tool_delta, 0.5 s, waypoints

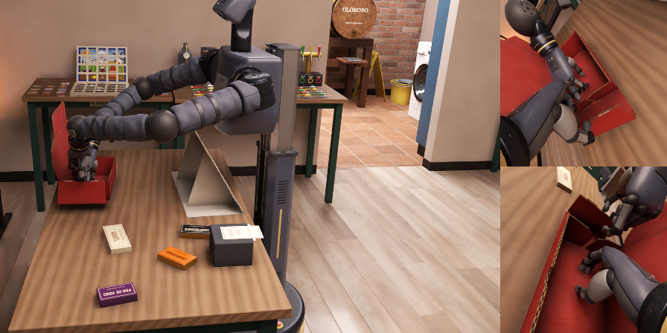R -539 774 1802, -1 100 0, -13 0 -99, 30, tips 12 24 123, 23 68 124, 6 69 125, -10 40 62, -22 39 57. L -522 703 1683, -7 98 -17, 19 -16 -97, 30, tips 16 -15 107, 16 -78 108, 6 -44 75, -10 -40 66, -21 -39 60. Base. Camera 790, 2 35 94, 100 -5 0

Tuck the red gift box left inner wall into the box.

R503498518500502500503t503500501i501504501m501502501r500500501l501500500 L493545517524480492499t500499500i500500500m500501500r500500501l500500501 B500500500
